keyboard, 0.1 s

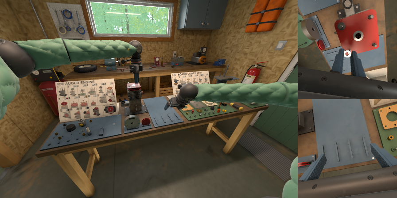R 168 393 561, -14 82 55, 97 0 25, 106. L -85 247 675, 0 100 0, 27 0 96, 17. Base. Camera 518, 0 50 86, 100 0 0

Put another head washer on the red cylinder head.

L> d2 f2 w1 x7
